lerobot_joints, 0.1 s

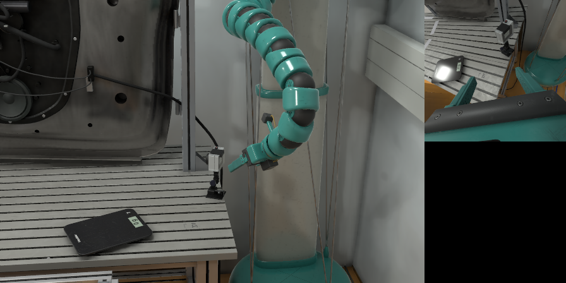R joints 33 31 -25 -8 -12 -36 -11, 534 -314 213, -62 -42 -66, -49 86 -8, 86. Torso joints 845. Camera 1890 -553 883, -91 10 -40, 10 99 1
{"j1.pos": 33.2, "j2.pos": 31.5, "j3.pos": -24.9, "j4.pos": -8.1, "j5.pos": -12.2, "j6.pos": -36.0, "j7.pos": -10.9, "grip.pos": 78, "t1.pos": 844.7}

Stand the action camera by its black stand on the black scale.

{"j1.pos": 33.0, "j2.pos": 30.1, "j3.pos": -25.0, "j4.pos": -9.9, "j5.pos": -19.6, "j6.pos": -34.7, "j7.pos": -13.1, "grip.pos": 78, "t1.pos": 844.7}
